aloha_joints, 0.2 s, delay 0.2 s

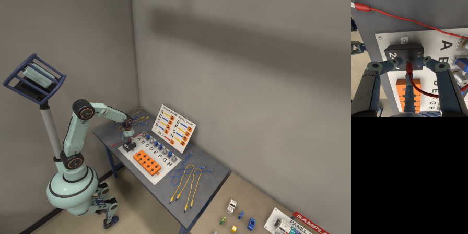R joints -2 12 116 0 44 29, 404 14 80, 0 0 -100, 89 -46 -1, 33, tips 0 -25 147, 21 12 146, -21 12 147. Torso joints 262. Base. Camera -3 -928 1191, 55 54 -64, 74 -67 7
[-0.032, 0.217, 2.018, -0.002, 0.762, 0.513, 0.23, 0.000, -0.025, 0.147, 0.021, 0.012, 0.146, -0.021, 0.012, 0.147, 0.262, 0.000, 0.000, 0.000]

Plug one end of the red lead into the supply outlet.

[-0.026, 0.212, 2.022, -0.001, 0.762, 0.506, 0.12, 0.000, -0.015, 0.147, 0.014, 0.009, 0.147, -0.013, 0.008, 0.147, 0.262, 0.000, 0.000, 0.000]
